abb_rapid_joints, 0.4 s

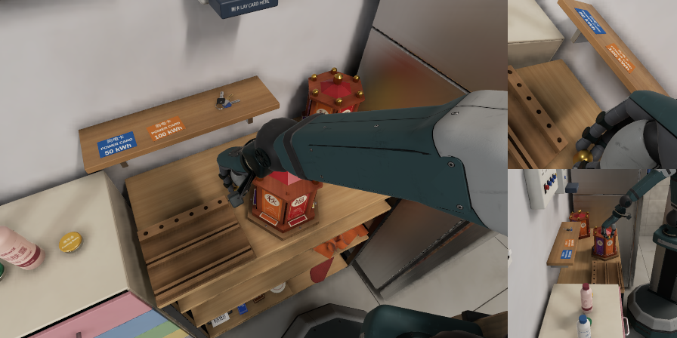R joints 38 2 126 19 1, 426 -266 214, -4 4 -100, 78 -62 -6, 9, tips 15 34 124, 24 58 126, 6 58 125. Torso joints 576. Base. Camera 317 54 730, 13 -58 -80, -98 -20 -1
MoveAbsJ [37.9,2.0,126.0,18.6,0.6], vmax, fine, tool0;
g_MoveTo 9.2;
Set_thumb [15.0,33.8,124.0];
Set_index [24.5,57.8,125.7];
Set_middle [5.5,58.2,124.6];
Set_torso [576.2];
Set_base [0.0,0.0,0.0];

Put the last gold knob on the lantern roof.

MoveAbsJ [48.7,-5.9,134.8,18.1,-0.1], vmax, fine, tool0;
g_MoveTo 0.0;
Set_thumb [17.0,48.4,119.2];
Set_index [22.4,48.7,122.6];
Set_middle [5.4,52.7,122.0];
Set_base [0.1,0.0,0.0];
